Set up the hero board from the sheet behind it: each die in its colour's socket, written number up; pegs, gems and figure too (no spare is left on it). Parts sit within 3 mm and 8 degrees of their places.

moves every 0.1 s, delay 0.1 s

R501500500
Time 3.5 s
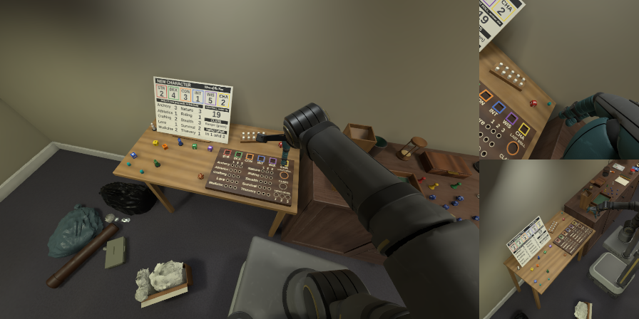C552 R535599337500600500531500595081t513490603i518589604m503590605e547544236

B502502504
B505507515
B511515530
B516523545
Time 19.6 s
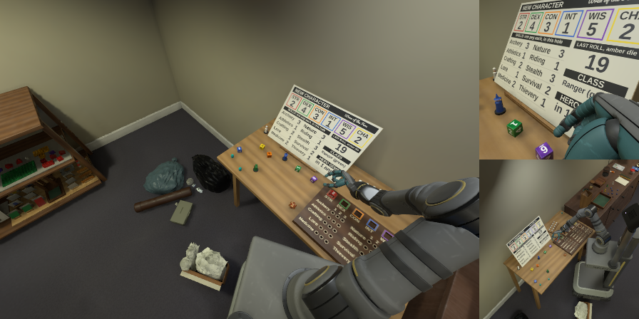C553 R587660347438576522533499594020t512517604i512562605m505536562e582562275

R472498525496470477500
R471498524498470477500
R471498523500470477500
R471498523502470477500
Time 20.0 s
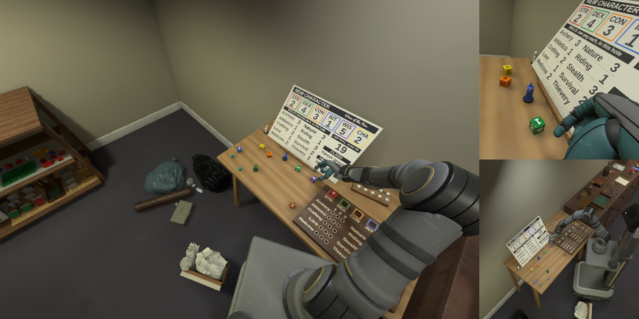C553 R579660353454589502504499600020t512517604i512562605m505536562e577562280

R471498522505470477500
R471499522506470477500
R471499521508470478500
R471499521510470479500e489502509
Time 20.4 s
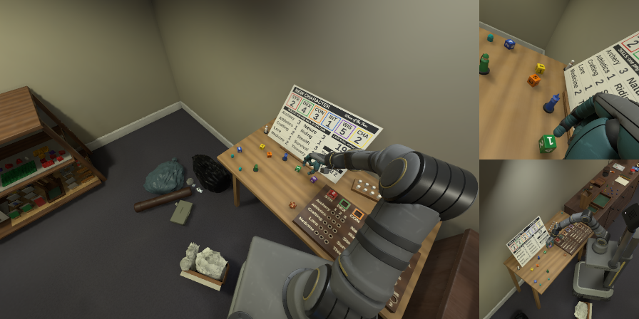C553 R570659361483598494466499594020t512517604i512562605m505536562e569562286

R471499520512470480500e493503507
R471500520513470481500
R472500519515470482500
R472500519516470484500
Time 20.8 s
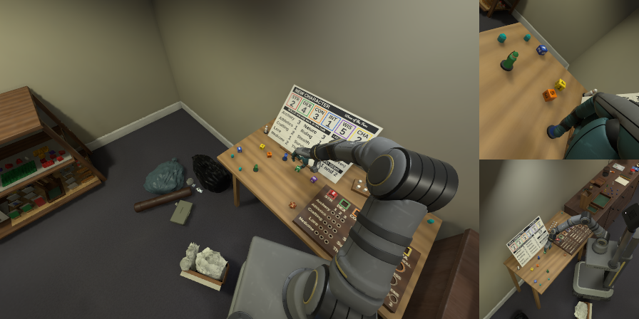C553 R561659368506600505436500577020t512517604i512562605m505536562e566563288

R473500518518470485500
R473500518519470487500
R474501518520470488500
R474501518521470490500e524518505
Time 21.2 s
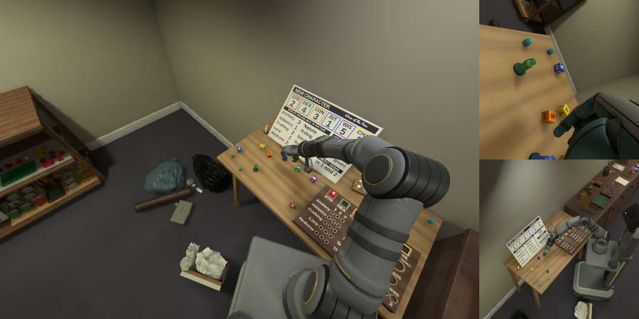C553 R552659375517594529414500551020t512517604i512562605m505536562e569566290

R475502518522470492500
R476503518523470494500
R478507518522472496500
R480513516521474497500
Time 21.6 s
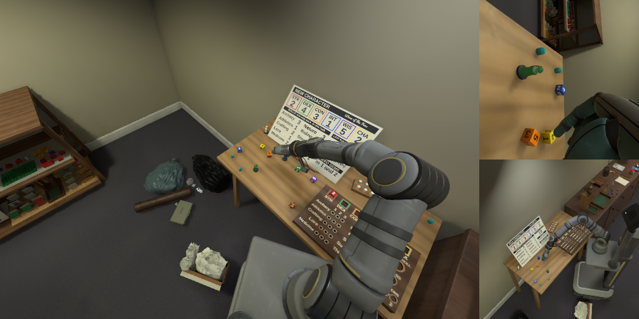C553 R543660382511583555402500519020t512517604i512562605m505536562e578574292

R485523513516480499500
R490531509511486500500
R495532504506492500500
R498526501
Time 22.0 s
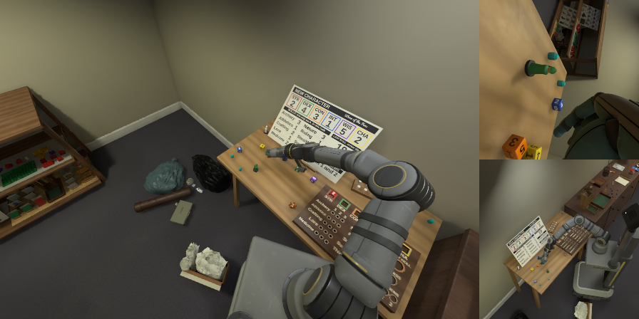C553 R538667386498572570400500497020t512517604i512562605m505536562e583587296

R499516500
hold
R500502500
hold
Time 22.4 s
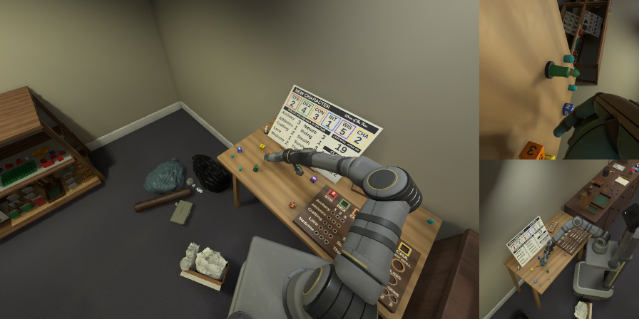C553 R538673387497571571400500495020t512517604i512562605m505536562e584590297

hold
hold
hold
R501499499
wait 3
R499502504
R498505509
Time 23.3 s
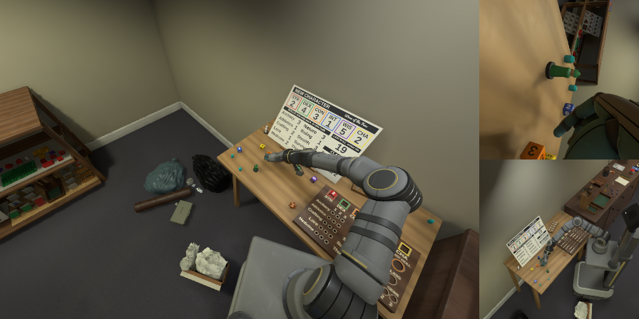C553 R538673387497571571400500495020t512517604i512562605m505536562e584590297

R498510514
R498514516
R499514515
R499512511
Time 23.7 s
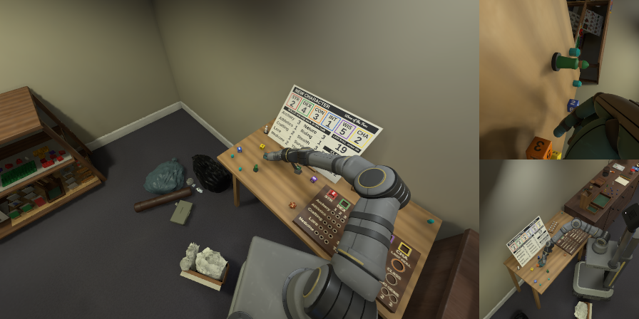C553 R537677391497571571400500495020t512517604i512562605m505536562e581595301

R500507507
hold
hold
hold
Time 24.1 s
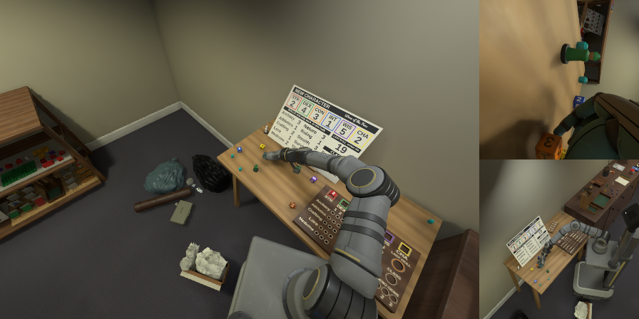C553 R537679393497571571400500495020t512517604i512562605m505536562e579597302

Rt500502500i500498500
Rt500505500i500496500
Ri500496500
Rt500504500i500496500
Rt500503500i500495500
Rt500503500
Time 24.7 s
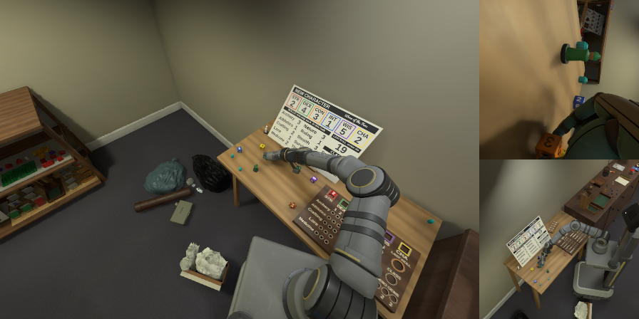C553 R537679393497571571400500495013t513522604i513558605m505536562e579597302

Rt500503500i500495500
Rt500499500i500499500
Rt501503499i501496499
Rt501507498i502492498m500500498
R500498500t501511497i502490497m500500497
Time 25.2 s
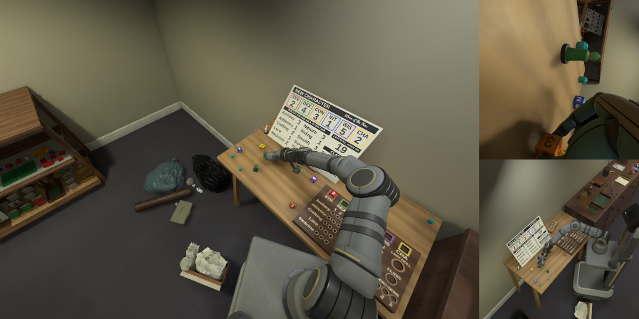C553 R537679393497571571400500495010t513523604i513554605m506536562e579597302

R500492500
R500483500i501490497m500500497
R501469499500501500500m500500497
R503458497499503500500t501510498
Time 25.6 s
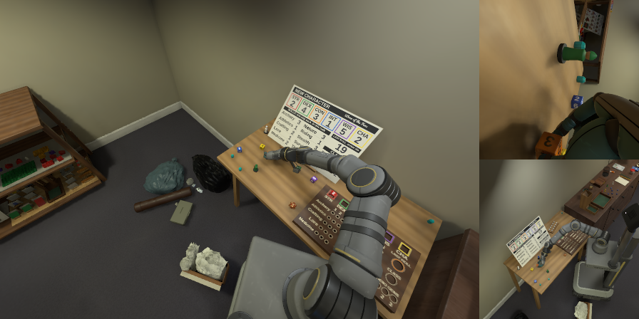C553 R537676393497571571400500495009t513524604i513554605m506536558e579593301

R511453490494510500500m500500497
R520457481488517501500
R529470474484525502500
R533483470482529503500m500500498
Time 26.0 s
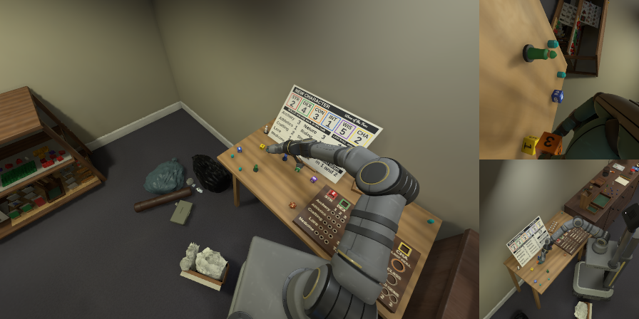C553 R541662389505576565400500507009t513524604i513554605m506536555e576577295

R535493468481531505500
R536497468481531506500
R536498468481531508500m500501499
R537498468482531510500
